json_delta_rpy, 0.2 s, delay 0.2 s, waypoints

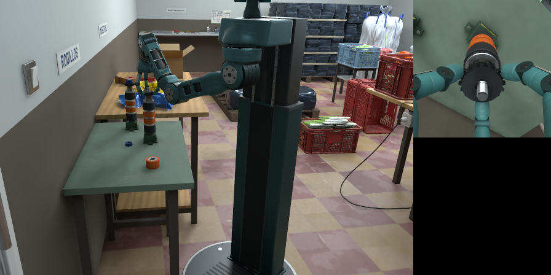R 41 -567 250, 0 1 -100, 50 87 0, 48, tips 0 -33 152, 28 16 152, -27 16 152. Base. Camera 1015 725 636, -68 -64 -36, -69 73 2

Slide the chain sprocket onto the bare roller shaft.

{"arm": {"position": {"x": 0.0, "y": 0.2, "z": 0.9}, "rotation": {"roll": -0.3, "pitch": 0.3, "yaw": -0.1}, "grip": 0.23, "thumb": {"thumb_x": 0.0, "thumb_y": -1.0, "thumb_z": 0.0}, "index": {"index_x": -1.0, "index_y": 0.0, "index_z": 0.0}, "middle": {"middle_x": 1.0, "middle_y": 0.0, "middle_z": 0.0}}}
